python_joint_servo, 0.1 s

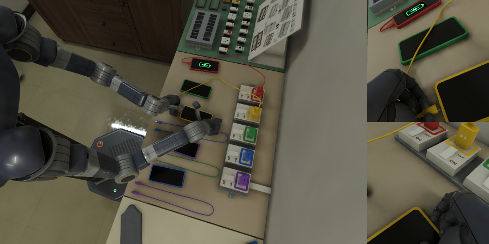R joints 17 27 -17 71 21 -63 23, 595 -174 1, -2 45 -89, 95 -27 -16, 19, tips 19 25 104, 17 73 107, 6 45 65, -10 42 57, -22 41 52. L joints -16 37 -49 68 -6 -93 113, 492 -56 -3, 10 -24 -97, -65 -75 12, 0, tips 18 -35 106, 19 -56 108, 7 -45 63, -10 -43 56, -22 -42 51. Torso joints 577. Base. Camera 373 -460 920, 12 34 -93, 90 -42 -4
right.servo_j([0.293, 0.468, -0.299, 1.245, 0.363, -1.106, 0.403])
right.gripper.move(0.019)
right.move_thumb(0.019, 0.025, 0.104)
right.move_index(0.017, 0.073, 0.107)
right.move_middle(0.006, 0.045, 0.065)
right.move_ring(-0.010, 0.042, 0.057)
right.move_little(-0.022, 0.041, 0.052)
left.servo_j([-0.271, 0.639, -0.854, 1.194, -0.100, -1.627, 1.964])
left.gripper.move(0.000)
left.move_thumb(0.018, -0.035, 0.106)
left.move_index(0.019, -0.056, 0.108)
left.move_middle(0.007, -0.045, 0.063)
left.move_ring(-0.010, -0.043, 0.056)
left.move_little(-0.022, -0.042, 0.051)
torso.move(0.577)
base.move(0.000, 0.000, 0.000)

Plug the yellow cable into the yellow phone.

right.servo_j([0.290, 0.459, -0.303, 1.232, 0.367, -1.096, 0.394])
right.gripper.move(0.015)
right.move_thumb(0.017, 0.025, 0.106)
right.move_index(0.018, 0.066, 0.106)
right.move_middle(0.006, 0.044, 0.063)
right.move_ring(-0.011, 0.043, 0.057)
right.move_little(-0.022, 0.042, 0.051)
left.servo_j([-0.287, 0.645, -0.837, 1.179, -0.095, -1.620, 2.005])
left.gripper.move(0.001)
left.move_thumb(0.023, -0.058, 0.092)
left.move_index(0.025, -0.034, 0.089)
